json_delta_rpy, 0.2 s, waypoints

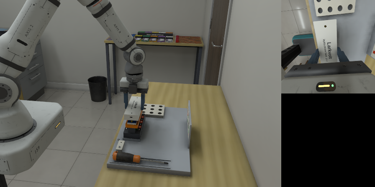R 449 261 941, 0 -1 -100, 100 0 0, 57. Base. Camera 613 -664 1440, -13 90 -42, 99 15 0

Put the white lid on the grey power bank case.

{"arm": {"position": {"x": -0.1, "y": -0.5, "z": -9.5}, "rotation": {"roll": 0.0, "pitch": 0.0, "yaw": 0.1}, "grip": 0.47}, "base": {"forward": 0.7, "left": -0.1, "turn_left": 0.1}}
